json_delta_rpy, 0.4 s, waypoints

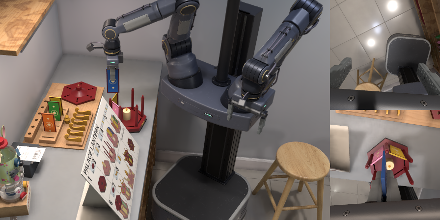R 363 -320 261, 0 0 -100, -73 -69 0, 4. L 343 285 309, 0 0 -100, 0 -100 0, 110. Base. Camera 1508 696 1292, -66 -43 -62, -58 82 5

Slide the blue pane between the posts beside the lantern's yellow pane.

{"right": {"position": {"x": -76.4, "y": -7.3, "z": 0.2}, "rotation": {"roll": -0.3, "pitch": 0.3, "yaw": 2.8}, "grip": 0.00}, "left": {"position": {"x": 0.2, "y": -0.1, "z": 0.2}, "rotation": {"roll": 0.1, "pitch": -0.1, "yaw": 0.0}}}
